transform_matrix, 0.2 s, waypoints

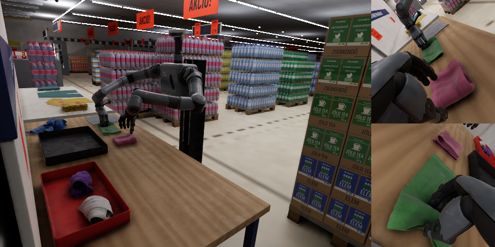R 542 -253 21, 0 0 -100, 7 100 0, 32, tips 18 27 122, 26 74 124, 6 77 123, -15 76 121. L 537 212 119, -1 -17 -99, 0 99 -17, 55, tips 17 -11 123, 27 -82 125, 6 -83 125, -16 -83 121. Base. Camera 1008 1384 537, -58 -76 -29, -80 60 4
right matrix: -0.997 0.073 -0.001 0.542 0.073 0.997 0.004 -0.253 0.001 0.004 -1.000 0.021; gripper: 0.032; thumb: 0.018 0.027 0.122; index: 0.026 0.074 0.124; middle: 0.006 0.077 0.123; ring: -0.015 0.076 0.121
left matrix: -1.000 0.004 -0.009 0.537 0.005 0.985 -0.170 0.212 0.008 -0.170 -0.985 0.119; gripper: 0.055; thumb: 0.017 -0.011 0.123; index: 0.027 -0.082 0.125; middle: 0.006 -0.083 0.125; ring: -0.016 -0.083 0.121
base: 0.000 0.000 0.000

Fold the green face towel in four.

right matrix: -0.997 0.074 -0.003 0.542 0.074 0.997 0.001 -0.254 0.003 0.001 -1.000 0.020; gripper: 0.030; thumb: 0.017 0.026 0.123; index: 0.026 0.072 0.124; middle: 0.006 0.073 0.124; ring: -0.014 0.071 0.121
left matrix: -1.000 0.003 -0.009 0.537 0.005 0.986 -0.170 0.212 0.009 -0.170 -0.985 0.119; index: 0.027 -0.081 0.125
